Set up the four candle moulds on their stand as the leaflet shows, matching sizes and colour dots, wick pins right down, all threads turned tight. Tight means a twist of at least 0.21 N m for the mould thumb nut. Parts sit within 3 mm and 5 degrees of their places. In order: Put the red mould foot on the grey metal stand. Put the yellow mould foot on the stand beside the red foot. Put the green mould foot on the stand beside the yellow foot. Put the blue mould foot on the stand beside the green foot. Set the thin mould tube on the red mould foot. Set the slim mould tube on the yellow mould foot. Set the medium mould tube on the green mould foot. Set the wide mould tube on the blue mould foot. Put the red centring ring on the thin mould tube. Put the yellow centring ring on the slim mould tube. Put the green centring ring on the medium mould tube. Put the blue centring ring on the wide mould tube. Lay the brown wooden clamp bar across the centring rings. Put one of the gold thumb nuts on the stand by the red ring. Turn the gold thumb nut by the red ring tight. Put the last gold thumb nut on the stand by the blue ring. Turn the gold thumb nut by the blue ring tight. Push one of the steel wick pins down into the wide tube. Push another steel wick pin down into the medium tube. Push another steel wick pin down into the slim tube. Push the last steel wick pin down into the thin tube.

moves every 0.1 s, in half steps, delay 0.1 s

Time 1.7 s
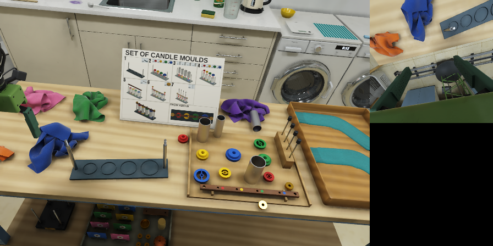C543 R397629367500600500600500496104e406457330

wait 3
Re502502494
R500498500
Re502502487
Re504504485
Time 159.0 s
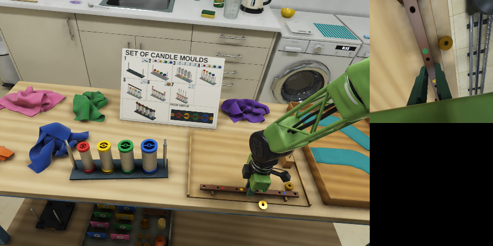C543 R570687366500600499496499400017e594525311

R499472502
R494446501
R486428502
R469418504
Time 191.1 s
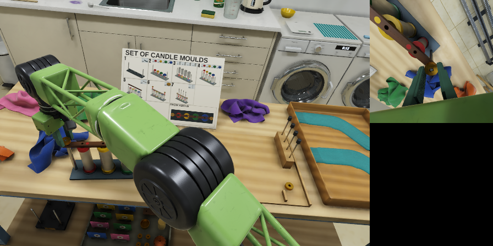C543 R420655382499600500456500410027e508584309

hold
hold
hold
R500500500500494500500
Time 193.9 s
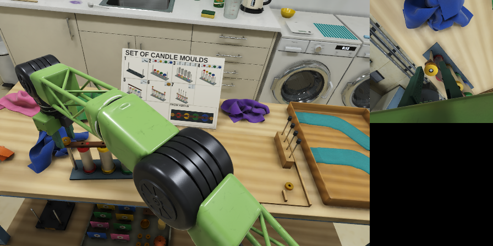C543 R420655382500600500530500595037e508584309

R500500500500420500500
R500500500500420500500
R500500500500422500500
R500500500500422500500
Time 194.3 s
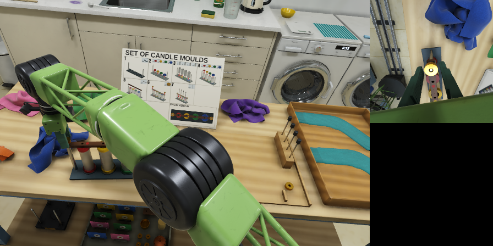C543 R420655383500600500469500595037e508584309

R500500500500420500500
R500500500500420500500
R500500500500422500500
R500500500500422500500
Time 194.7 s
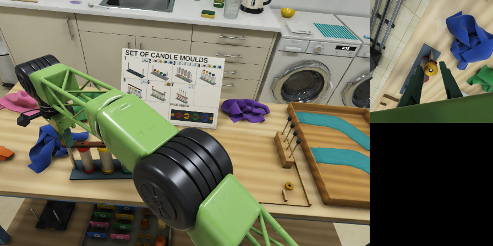C543 R420655383500600500420500560037e508584309

R500500500500420500500
R500500500500420500500
R500498500500422500500
R500500500500422500500
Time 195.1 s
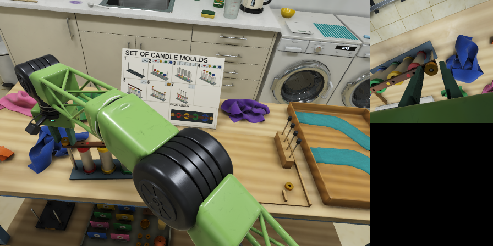C543 R420655382500600500400500502037e508584309

R500502500499420502500
R500500500499422502500
R500500500500448500500
hold
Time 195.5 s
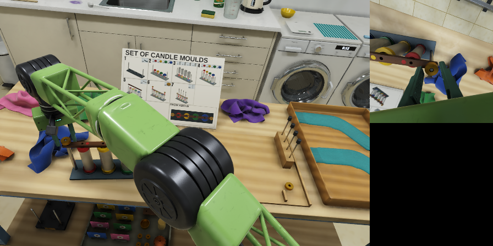C543 R420655383500600500415500447037e508584309

R500500500
R502500501500500500485
R500500500
hold
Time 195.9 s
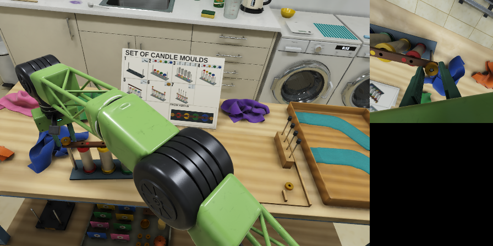C543 R420655383500600500417500444029e508584309

hold
R500500500500502500500
R500500500500528500494
R500500500500560500500
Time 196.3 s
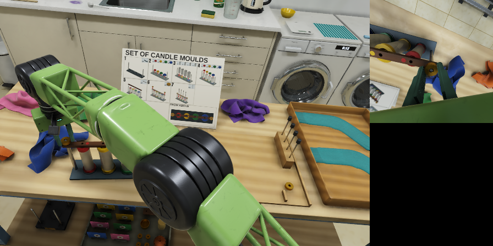C543 R420655382500600500415500447027e508584309

R500500500500576500500
R500500500500578500500
R500500500500578500500
R500500500500578500500
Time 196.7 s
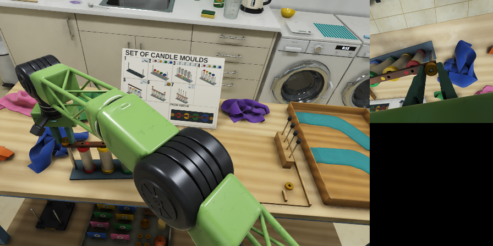C543 R420655382500600500400500501027e508584309

R500500500500578500500
R500500500500578500500
R500500500500578500500
R500500500500578500500
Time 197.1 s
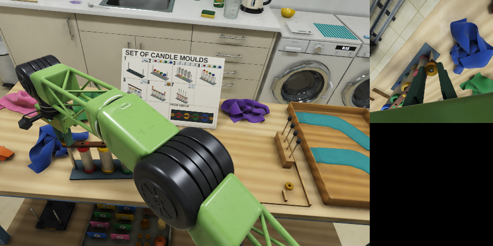C543 R420655382500600500419500558027e508584309

R500500500500578500500
R500500500500578500500
R500500500500578500500
R500500500500578500500
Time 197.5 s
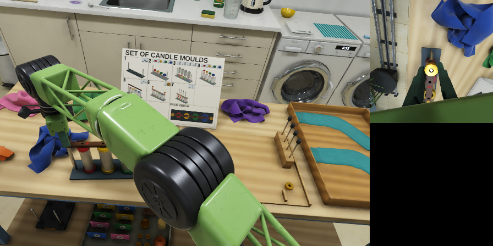C543 R420655382500600500466500594027e508583308

R500500500500578500500
R500500500500578500500
R500500500500580500500
R500500500500580500500
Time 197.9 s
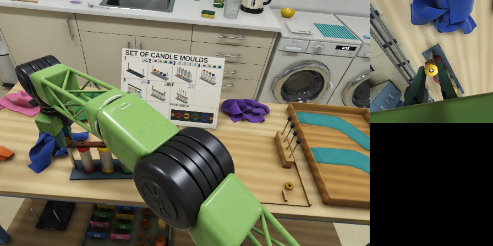C543 R420655382500600500526500596027e508583308

R500500500500578500500
R500500500500578500500
R500500500500578500500
R500500500500578500500
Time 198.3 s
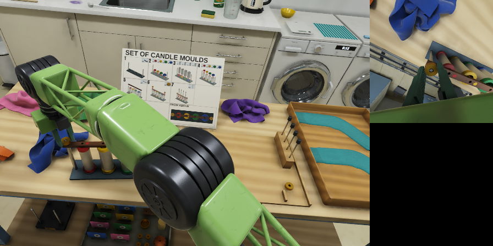C543 R420655382500600500577500564027e508583308

R500500500500578500500
R500500500500578500500
R500500500500578500500
R500500500500578500500
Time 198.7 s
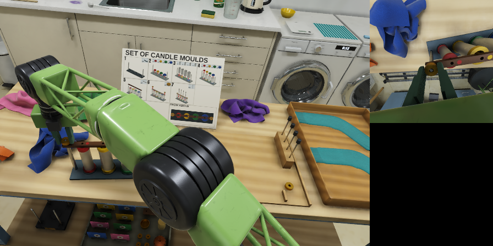C543 R420655382500600500600500508027e508583308

R500500500500578500500
R500500500500578500500
R500500500500578500500
R500500500500578500500
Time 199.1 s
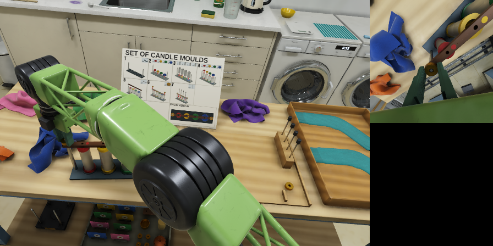C543 R420655382500600500587500450027e508584308

R500500500500578500500
R500500500500578500500
R500500500500578500500
R500500500500580500500
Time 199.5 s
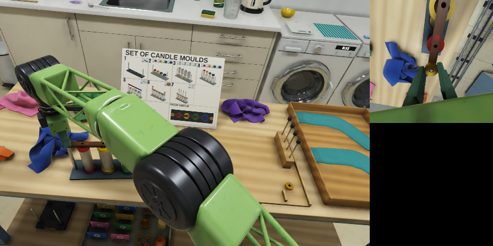C543 R420655382500600500542500409027e508584308

R500500500500580500500
R500500500500578500500
R500500500500578500500
R500500500500572500500
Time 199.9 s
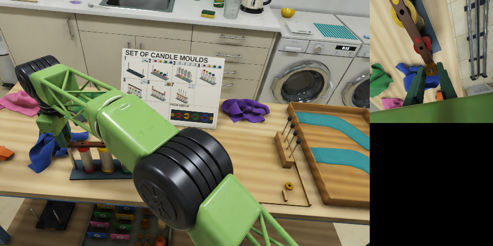C543 R420655382500600500482500402027e508584309

R500500500500544500500
hold
R500500500500502500500
hold
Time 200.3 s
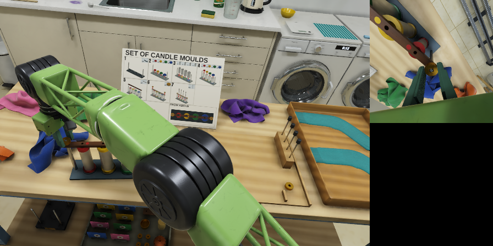C543 R420655382500600500456500410027e508584309

R500500500500500500510
hold
hold
hold
R500500500500498500500
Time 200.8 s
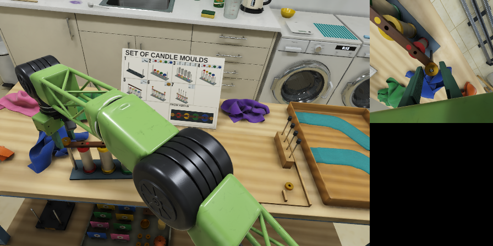C543 R420655382500600500456500410037e508584309

R500498500500484500500
R500498500500468500500
R500500500500446500500
R500500500500428500500
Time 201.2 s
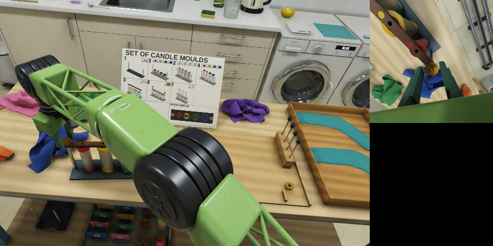C543 R420655382500600500468500405037e508584309

R500500500500422500500
R500500500500422500500
R500500500500420500500
R500500500500420500500
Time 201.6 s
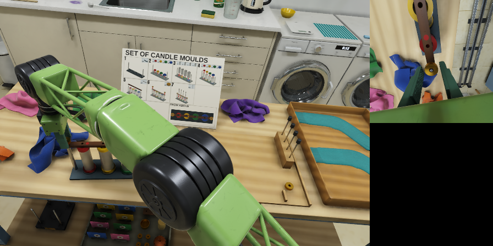C543 R420655382500600500525500403037e508584308

R500500500500422500500
R500500500500422500500
R500500500500420500500
R500500500500420500500
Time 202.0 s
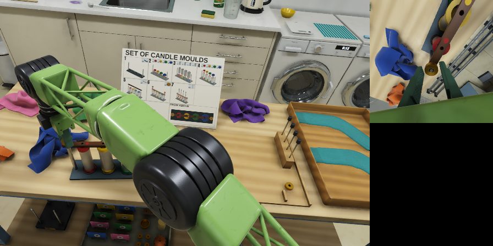C543 R420655382500600500577500436037e508584308

R500500500500422500500
R500498500500422500500
R500500500500420500500
R500500500500420500500
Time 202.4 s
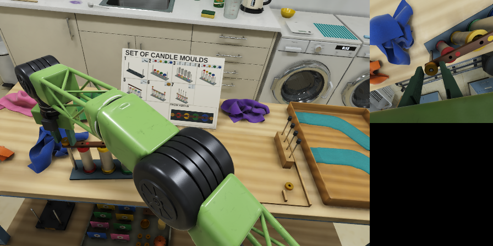C543 R420655382500600500600500492037e508583308

R500500500500422500500
R500500500500422500500
R500500500500420500500
R502500501500420500500
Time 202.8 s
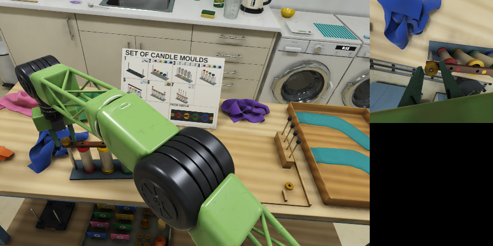C543 R420655382500600500586500551037e508583308

R500500500500420500500
R500500500500422500500
R500500500500422500500
R500500500500420500500
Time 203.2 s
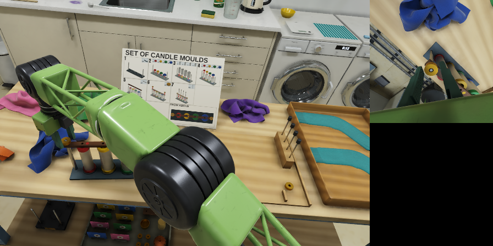C543 R420655382500600500540500592037e509583308

R500502500500420500500
R500500500500422500500
R500500500500422500500
R500500500501420498500
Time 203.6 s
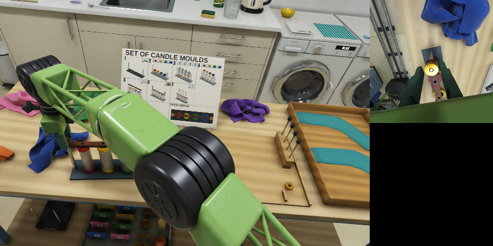C543 R420655382500600500480500598037e509583309

R500498500501420498500
R500500500500420500500
R500500500500422500500
R500500500500422500500
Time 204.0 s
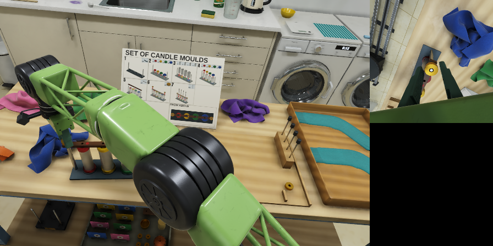C543 R420655382500600500426500568037e508584308

R500500500500420500500
R500500500500420500500
R500500500500422500500
R500500500500422500500
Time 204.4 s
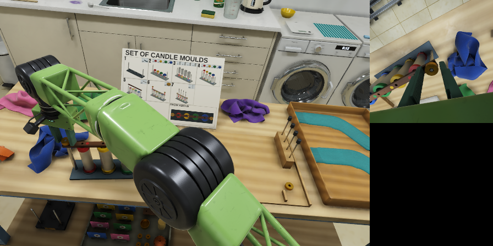C543 R420655382500600500401500513037e508583308

R500500500500420500500
R500500500500420500500
R500500500500442500500
R500500500500476500500
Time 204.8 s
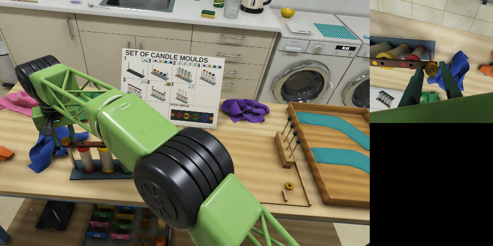C543 R420655382500600500412500453037e508583308

hold
R500500500500500500485
hold
hold
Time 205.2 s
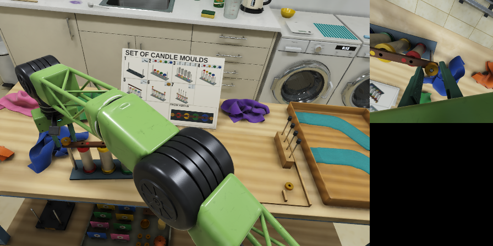C543 R420655382500600500417500444036e508583308

hold
hold
R500500500500522500494
R500500500500554500500
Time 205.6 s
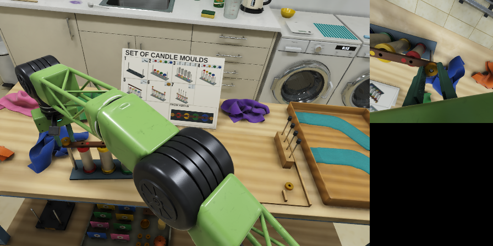C543 R420655382500600500417500444027e508583308

R500500500500574500500
R500500500500578500500
R500500500500578500500
R500500500500578500500
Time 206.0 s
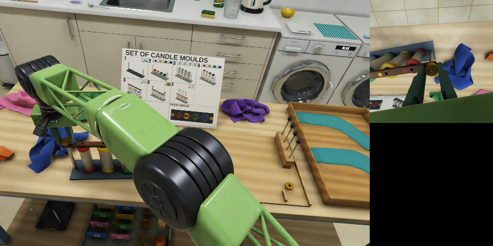C543 R420655382500600500400500491027e508584308

R502500501500578500500
R502500501500578500500
R502500501500578500500
R500500500500578500500
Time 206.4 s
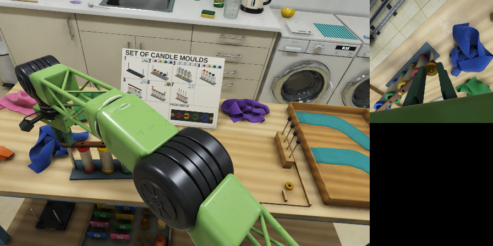C543 R420655382500600500413500549027e508584308

R500500500500578500500
R502500501500578500500
R502500501500578500500
R502500501500580500500
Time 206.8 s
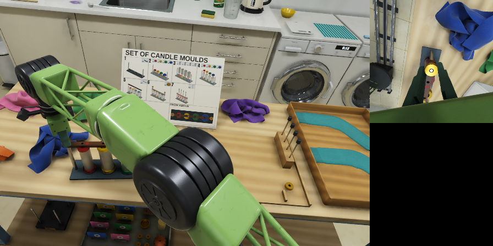C543 R420655382500600500456500590027e508584309

R502500501500580500500
R502500501500578500500
R502500501500578500500
R502500501500578500500
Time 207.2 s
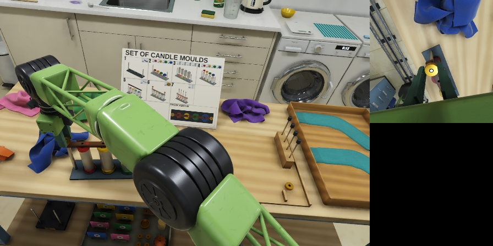C543 R420655382500600500516500599027e508584309

R503500500500578500500
R501500498500578500500
R501500498500578500500
R503500500500578500500
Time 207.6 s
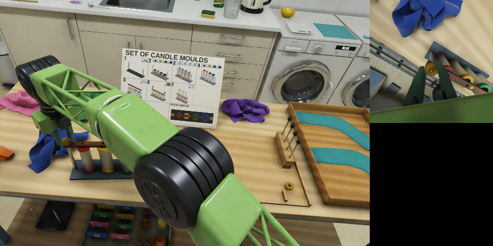C543 R420655383500600500570500572027e508584309

R503500500500578500500
R501500498498578499500
R501500498498578499500
R501500498500578500500
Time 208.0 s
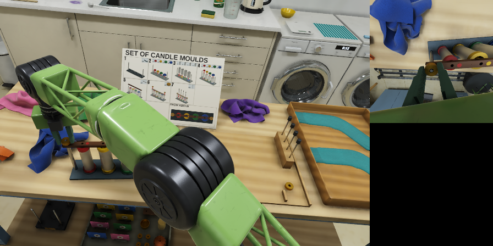C543 R420655383500600500598500519027e508584309

R500500500500578500500
R500500500500578500500
R500500500500578500500
R500500500500578500500
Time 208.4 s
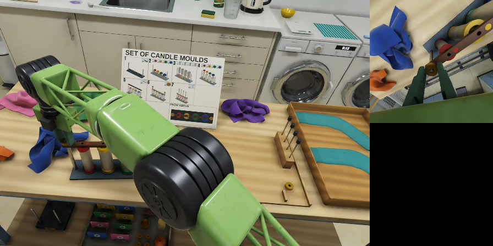C543 R420655383500600500591500459027e508584309

R500500500500580500500
R500500500500580500500
R500500500500578500500
R500500500500578500500
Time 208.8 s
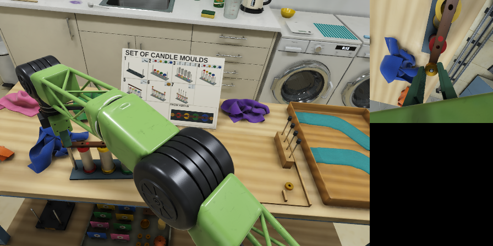C543 R420655383500600500551500414027e508584309

R500500500500578500500
R500500500500578500500
R500500500500578500500
R500500500500576500500
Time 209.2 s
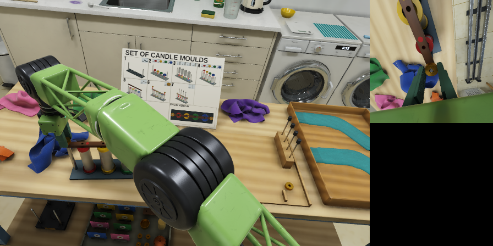C543 R420655382500600500493500400027e508583308

R500500500500550500500
R500500500500518500500
R500500500500504500500
hold
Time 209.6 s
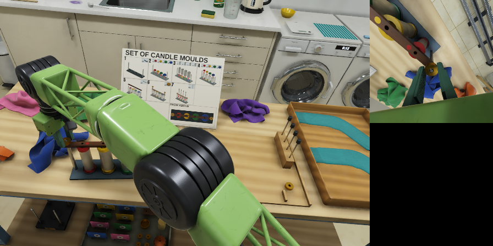C543 R420655382500600500457500410027e508583308

R500500500500500500510
hold
hold
hold
